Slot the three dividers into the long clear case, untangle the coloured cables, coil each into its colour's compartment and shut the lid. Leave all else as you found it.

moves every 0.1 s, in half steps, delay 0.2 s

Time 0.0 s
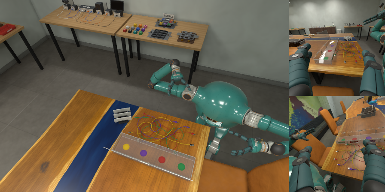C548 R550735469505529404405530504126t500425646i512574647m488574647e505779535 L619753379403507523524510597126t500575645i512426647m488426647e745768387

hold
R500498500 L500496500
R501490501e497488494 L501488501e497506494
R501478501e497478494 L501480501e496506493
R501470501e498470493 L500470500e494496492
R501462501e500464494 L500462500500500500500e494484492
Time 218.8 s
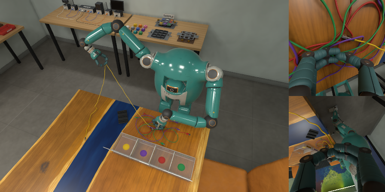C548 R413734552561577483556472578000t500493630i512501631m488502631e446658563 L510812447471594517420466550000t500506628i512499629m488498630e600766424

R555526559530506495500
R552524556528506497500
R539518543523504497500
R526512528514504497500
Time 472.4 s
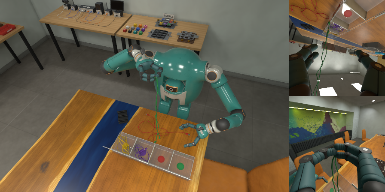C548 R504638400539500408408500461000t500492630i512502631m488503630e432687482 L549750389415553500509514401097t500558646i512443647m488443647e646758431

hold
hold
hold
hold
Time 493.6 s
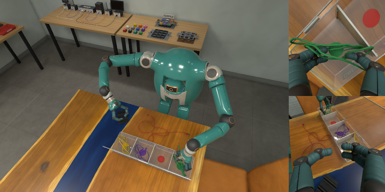C548 R451763433553564444427500431020t500481629i512518630m488518630e416720540 L547803367484599493461500592042t500531632i512472630m488473630e618748413

L497508500508500480500t500501499
L499506499504500487500
L500502500503500494500
L500500500m500500501
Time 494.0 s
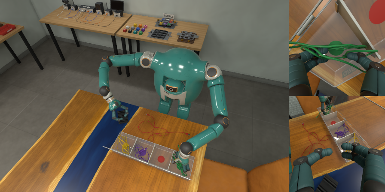C548 R451763433553564444427500431020t500481629i512518630m488518630e416720540 L546805367499600499461500592042t500532630i512473630m488473630e609745411

hold
hold
hold
hold
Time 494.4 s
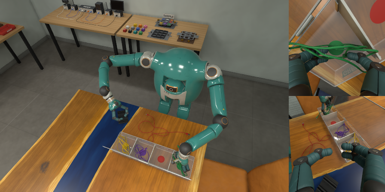C548 R451763433553564444427500431020t500481629i512518630m488518630e416720540 L546805367499600500461500592042t500532630i512473630m488473631e608745411

hold
hold
hold
hold
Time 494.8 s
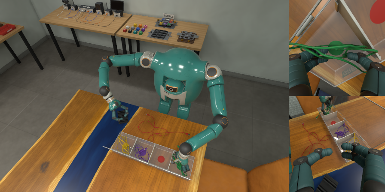C548 R451763433553564444427500431020t500481629i512518630m488518630e416720540 L546805367499600500461500592042t500532630i512473630m488473631e608745411

hold
hold
L507498504500496500500
L511496508500490500500
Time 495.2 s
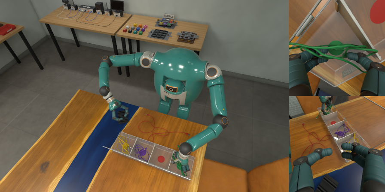C548 R451763433553564444427500431020t500481629i512518630m488518630e416720540 L546805367499600500461500592042t500532630i512473630m488473631e608745411

L514494508500488500500
L514492508500488500500
L513488507500488500500
L510484504501488499500
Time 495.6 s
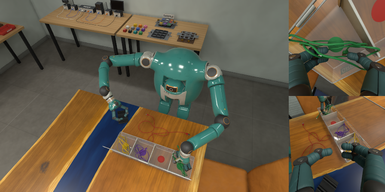C548 R451763433553564444427500431020t500481629i512518630m488518630e416720540 L549804369499600500454500589042t500532630i512473630m488473631e612746411

L507488501501492499500t500502501i500494502m500494501
hold
Lm500495501
hold
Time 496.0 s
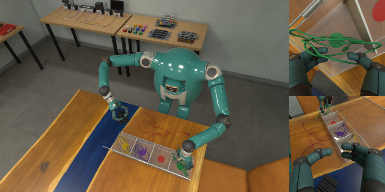C548 R451763433553564444427500431020t500481629i512518630m488518630e416720540 L551802370500600500448500586047t500534631i512469632m488469631e613745411

L500500500
hold
Li500499501m500499501
L503494500500496500500t500504506i500490512m500491512
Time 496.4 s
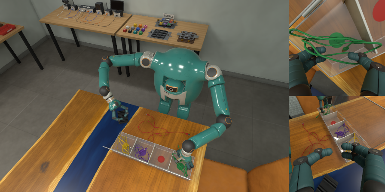C548 R451763433553564444427500431020t500481629i512518630m488518630e416720540 L551802370500600500449500586049t500534631i512467632m488467632e613745411

L504486501500490500500t500513514i500488514m500488514
L506476500500490500500
L506468497500492500500i500496504m500495504
L506462497500494500500t500502502m500499502
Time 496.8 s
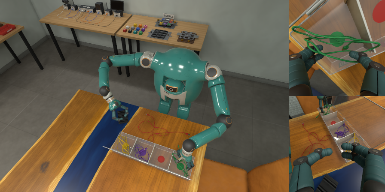C548 R451763433553564444427500431020t500481629i512518630m488518630e416720540 L552799370500600500444500583072t500545643i512455645m488455645e614744411

L506462500500496500500i500499501
L504458501
L504450501
L504448501e508466489
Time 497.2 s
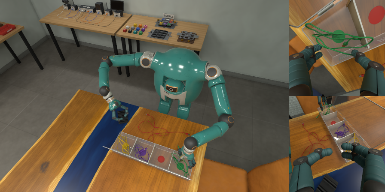C548 R451763433553564444427500431020t500481629i512518630m488518630e416720540 L553790370500600500442500581076t500547645i512454647m488454647e616741409

L503456503e508466489
L501472501e504478493
hold
hold
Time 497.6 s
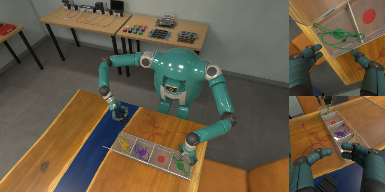C548 R451763433553564444427500431020t500481629i512518630m488518630e416720540 L554781370500600500441500581075t500547645i512454647m488454647e617735407

hold
hold
hold
hold
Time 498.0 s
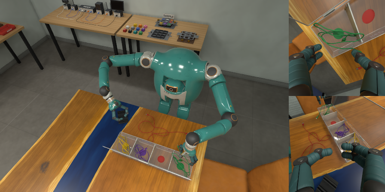C548 R451763433553564444427500431020t500481629i512518630m488518630e416720540 L554781370500600500441500581075t500547645i512454647m488454647e617734407

hold
hold
hold
hold
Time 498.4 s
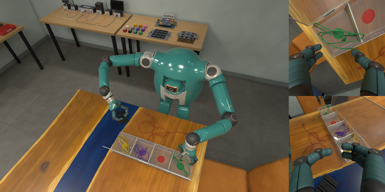C548 R451763433553564444427500431020t500481629i512518630m488518630e416720540 L554781370500600500441500581075t500547645i512454647m488454647e617734407

L496504510501488501500t500495496i500505497m500505496e507496498
L493508521503474506500t500491491i500512487m500512486e516496501
L491514533503460508500t500488486i500513484m500513484
L486518543504448513500t500489488i500511488m500510489
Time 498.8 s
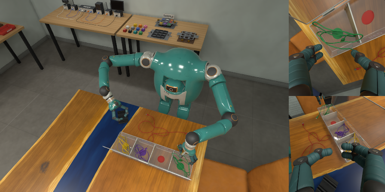C548 R451763433553564444427500431020t500481629i512518630m488518630e416720540 L553782372498600501434498575064t500542642i512460643m488461642e619734407

L485524547506444514500t500492492i500510494m500510495
L485520547506442514500i500510499m500510499
L485522550507440513500t500497499i500505499m500506499
L485522550507442513500t500496501i500505500m500505500
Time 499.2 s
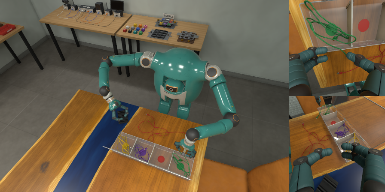C548 R451763433553564444427500431020t500481629i512518630m488518630e416720540 L549786382488599502410488542038t500529629i512474631m488475631e624741411

L485522547506444514500t500494501i500505500m500504500
L486522543504446513500t500494500
L489524531506462508500
L493526518503478506500t500497500
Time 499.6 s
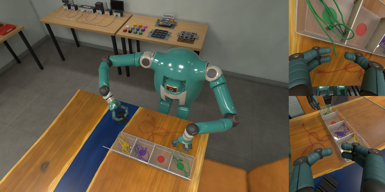C548 R451763433553564444427500431020t500481629i512518630m488518630e416720540 L546791393478598498402478500027t500524630i512480631m488480631e628750416

L497532509t500501500m500501500
L500538503t500499499i500502499m500503499
L499538499500500500500i500501500m500501500e497520514
L500536500t500497499i500502499m500502499e497520514
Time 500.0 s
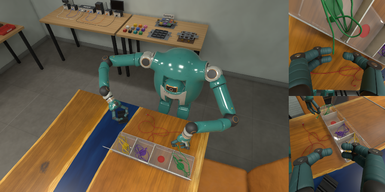C548 R451763433553564444427500431020t500481629i512518630m488518630e416720540 L545797395476597497403476491024t500522629i512481630m488481630e629754419

L500532500t500498500i500499500m500499500
L500528500t500499501
L500516500
hold
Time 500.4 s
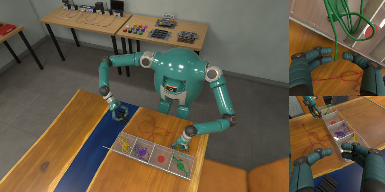C548 R451763433553564444427500431020t500481629i512518630m488518630e416720540 L545805395476597497403476490021t500520629i512482630m488482630e629757422

hold
hold
hold
L501498499
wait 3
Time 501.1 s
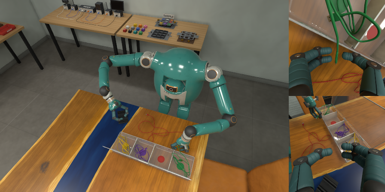C548 R451763433553564444427500431020t500481629i512518630m488518630e416720540 L545805395476597497403476490022t500520630i512481630m488481630e629757422

L500498500t500495500i500504500m500504500
hold
L500496500t500495500i500505500m500504500
L500496500t500497500i500505500m500504500
Lt500497500i500504500m500504500
Lt500497500i500505501m500504501
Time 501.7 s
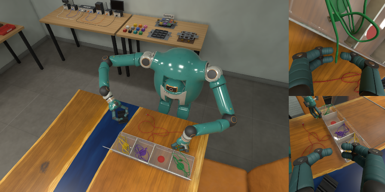C548 R451763433553564444427500431020t500481629i512518630m488518630e416720540 L545804395476597497403476490012t500515630i512486630m488485630e629757422

Lt500497500i500505501m500504501
Lt500496500i500505500m500505500
Lt500496500i500506500m500505500
Lt500498500m500505500
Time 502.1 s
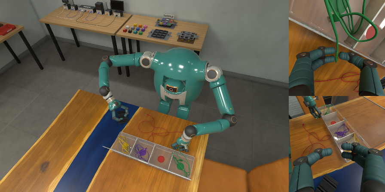C548 R451763433553564444427500431020t500481629i512518630m488518630e416720540 L545804395476597497403476490004t500512630i512491631m488490631e629757422

Lt500499499i500501499m500501499
Lt500497497i500502497m500502497
Lm500502497
Lt500496498i500503499m500504498
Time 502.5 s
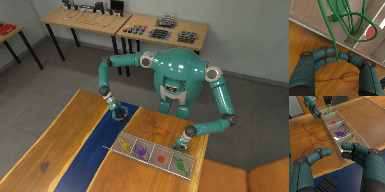C548 R451763433553564444427500431020t500481629i512518630m488518630e416720540 L545804395476597497403476490000t500510630i512494631m488492631e629757422

hold
hold
hold
L501482496501496493500m500504498
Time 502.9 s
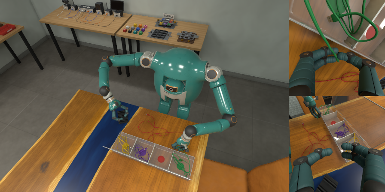C548 R451763433553564444427500431020t500481629i512518630m488518630e416720540 L545804395476597497403476490000t500508628i512496630m488493630e629757422

L501462493504490484500
L497458489504486482500
L496466485504480482500
L494476480504464484500
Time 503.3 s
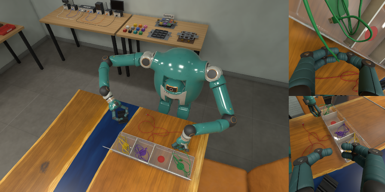C548 R451763433553564444427500431020t500481629i512518630m488518630e416720540 L545799394483599498403483485000t500508628i512496630m488493630e624753418

L490486476505448489500e462486482
L487494470506438491500e464482482
L487498468506432491500e466474481
L488496466504430493500e469472483
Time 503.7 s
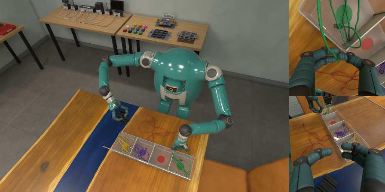C548 R451763433553564444427500431020t500481629i512518630m488518630e416720540 L544795389494600499411494455000t500508628i512496630m488493630e616750413

L491498466503432494500
L494502469501432499500
L497502469500430500500
L498502467500432500500
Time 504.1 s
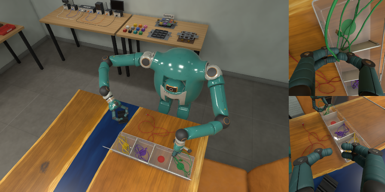C548 R451763433553564444427500431020t500481629i512518630m488518630e416720540 L541794382500600500445500417000t500508628i512496630m488493630e609746411

L500502469500434500500
L500502475500446500500
L500502483497462500500
L500500489497480500500
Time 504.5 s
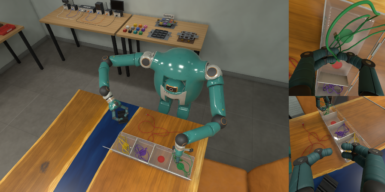C548 R451763433553564444427500431020t500481629i512518630m488518630e416720540 L541795375500600501492501400000t500508628i512496630m488493630e605747411

L500500497
hold
hold
L501504496500488500500
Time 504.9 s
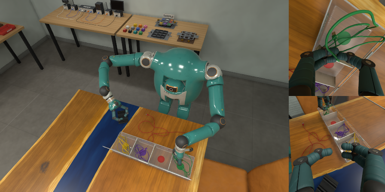C548 R451763433553564444427500431020t500481629i512518630m488518630e416720540 L541795373500600500505500400000t500508628i512496630m488493630e605747411

L504506490500474500500t500498500m500505497
L505510486500458500500
L507512482500446500500
L507514479501440501500
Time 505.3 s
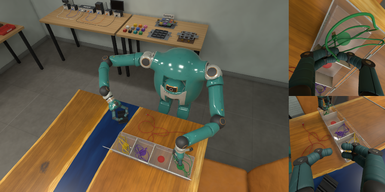C548 R451763433553564444427500431020t500481629i512518630m488518630e416720540 L542796372500600499519499402000t500508629i512496630m488493630e604747412

L507514479500440500500t500497499i500502499m500504499e486514506
L505516483500448500500
L505518489500460500500
L507518487500470500500
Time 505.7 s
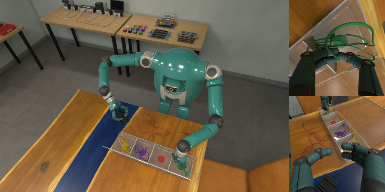C548 R451763433553564444427500431020t500481629i512518630m488518630e416720540 L543799367500600500559500420000t500508629i512496630m488493631e601750413

L506522491500476500500
L504522493499480501500
L503520494499484501500
L503512497500490500500
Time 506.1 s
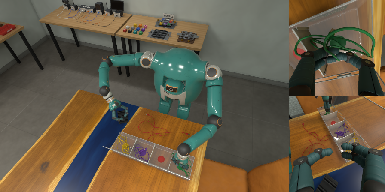C548 R451763433553564444427500431020t500481629i512518630m488518630e416720540 L544804365500600500576500435000t500508629i512497630m488493631e601751414

hold
L500500500
hold
Lt500497498i500502499
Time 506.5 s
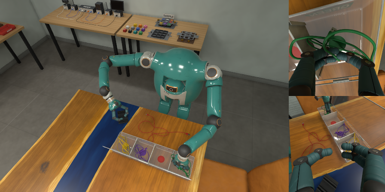C548 R451763433553564444427500431020t500481629i512518630m488518630e416720540 L545806364500600500580500440000t500508629i512497630m488493631e600752414

L501502499t500501499i500497500m500500498
L504502499t500509500i500488500m500491499
L506502500t500515501i500482501m500486500
L506504500t500514501m500486500
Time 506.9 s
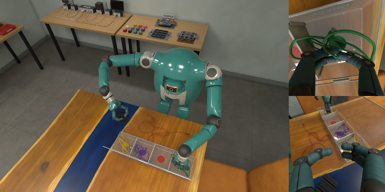C548 R451763433553564444427500431020t500481629i512518630m488518630e416720540 L545806364500600500580500440000t500508628i512496630m488492631e601752414

L504504499t500508501m500491500
L504504499t500503500i500496500m500496500
Lm500499500
hold
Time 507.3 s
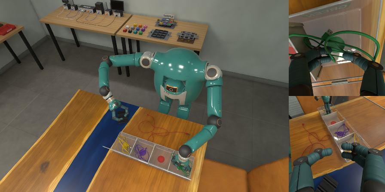C548 R451763433553564444427500431020t500481629i512518630m488518630e416720540 L546807364500600500580500440026t500523630i512479631m488478631e601752414

hold
hold
hold
hold
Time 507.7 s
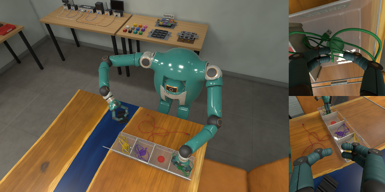C548 R451763433553564444427500431020t500481629i512518630m488518630e416720540 L546807364500600500580500440028t500523629i512479631m488478631e601752414

hold
hold
hold
hold
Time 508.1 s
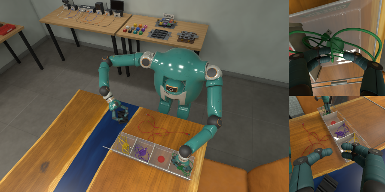C548 R451763433553564444427500431020t500481629i512518630m488518630e416720540 L546807364500600500580500440028t500523629i512479631m488478631e601752414

hold
hold
L500486500
L499472501
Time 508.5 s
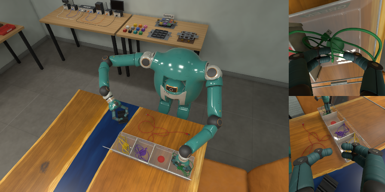C548 R451763433553564444427500431020t500481629i512518630m488518630e416720540 L546807364500600500580500440028t500523629i512479631m488478631e601752414

L496462501
L494458506500502500500
L490450513500510500500e507476487
L489448520500516500500e510470484
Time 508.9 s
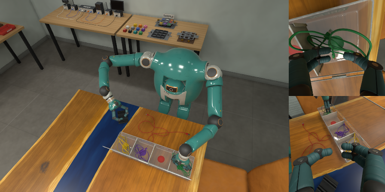C548 R451763433553564444427500431020t500481629i512518630m488518630e416720540 L546800365500600500580500440028t500523629i512478631m488478631e602750413

L488454521500522500500e510472484
L489466520501522499500e508474486
L495482511501514499500e506484491
Le503492497
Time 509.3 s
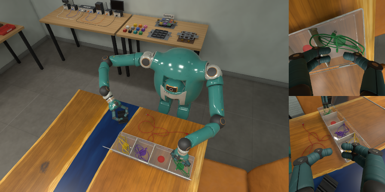C548 R451763433553564444427500431020t500481629i512518630m488518630e416721540 L543790369500600500571500429028t500523629i512478631m488478631e604744410

hold
L500500500
L499500501500502500500t500495500i500504500m500504500
L497502503500514500500t500494500i500505500m500505500
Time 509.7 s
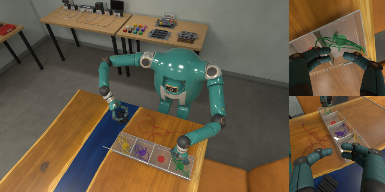C548 R451763433553564444427500431020t500481629i512518630m488518630e416720540 L543789369500600500568500427028t500523629i512478631m488478631e605743409

L496504504500528500500i500505500m500505500
L494508509500546500500t500497500i500505500m500505500
L492510511500560500500t500498500i500505500m500505500
L490510513500566500500t500498500i500505500m500505500
